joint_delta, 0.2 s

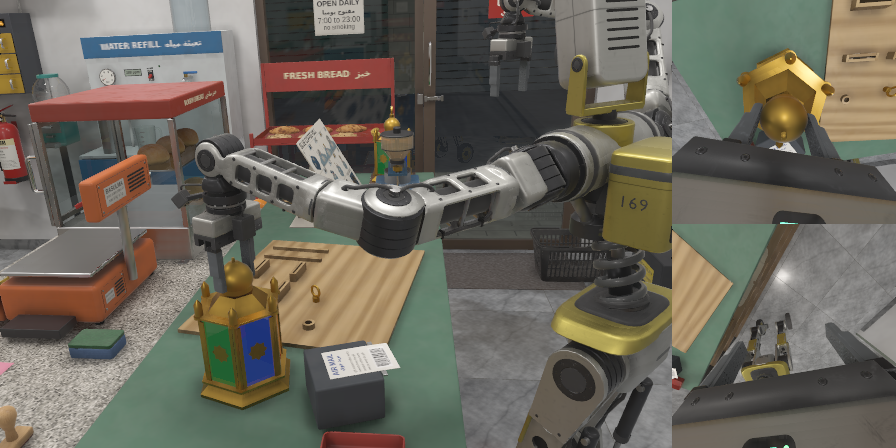R joints 154 37 -126 90 -43 101 -139, 389 -217 415, 0 0 -100, 0 -100 0, 110. L joints 53 87 -35 69 -98 106 -3, 338 631 203, 0 0 -100, 28 -96 0, 59. Torso joints 465. Base. Camera -445 1040 603, 73 -59 -34, -64 -76 -5

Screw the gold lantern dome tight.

R501500500501500500501500 L494506500504508497226487 B500500500
